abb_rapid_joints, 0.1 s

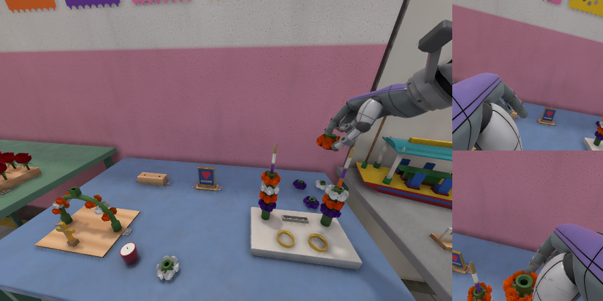R joints 126 77 -57 114 -91 76 -118, 514 -273 317, 15 49 -86, 97 -25 3, 25, tips 15 18 124, 15 72 125, 7 45 64, -10 43 57. L joints 126 125 -61 115 150 -66 10, 313 368 360, 17 -76 -62, -98 -4 -21, 42, tips 15 -8 124, 15 -86 125, 7 -44 74, -10 -41 66. Torso joints 295. Base. Head -6 26. Camera 212 -10 448, 90 -9 -43, -10 -99 0
T_ROB_R: MoveAbsJ [126.0,77.4,-56.6,113.7,-90.7,76.2,-117.7], vmax, fine, tool0;
T_ROB_R: g_MoveTo 25.0;
T_ROB_R: Set_thumb [14.7,18.3,124.0];
T_ROB_R: Set_index [14.6,71.8,125.2];
T_ROB_R: Set_middle [6.6,44.8,64.4];
T_ROB_R: Set_ring [-9.9,42.7,57.1];
T_ROB_L: MoveAbsJ [125.6,124.8,-61.2,115.1,149.8,-65.6,9.7], vmax, fine, tool0;
T_ROB_L: g_MoveTo 42.0;
T_ROB_L: Set_thumb [14.7,-7.6,124.1];
T_ROB_L: Set_index [14.9,-85.7,125.3];
T_ROB_L: Set_middle [6.5,-43.5,73.7];
T_ROB_L: Set_ring [-9.7,-40.5,65.8];
Set_torso [294.8];
Set_base [0.0,0.0,0.0];
Set_head [-6.0,25.7];

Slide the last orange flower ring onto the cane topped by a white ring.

T_ROB_R: MoveAbsJ [124.8,80.0,-55.4,107.4,-89.6,76.4,-124.0], vmax, fine, tool0;
T_ROB_R: g_MoveTo 10.2;
T_ROB_R: Set_thumb [14.9,25.1,123.1];
T_ROB_R: Set_index [15.3,65.5,124.3];
T_ROB_R: Set_middle [6.6,44.8,64.3];
T_ROB_R: Set_ring [-9.9,42.8,57.0];
T_ROB_L: g_MoveTo 42.3;
T_ROB_L: Set_thumb [14.6,-7.7,124.1];
T_ROB_L: Set_index [14.9,-85.8,125.3];
T_ROB_L: Set_middle [6.6,-43.7,73.1];
T_ROB_L: Set_ring [-9.7,-40.5,65.9];
Set_head [-5.9,25.8];
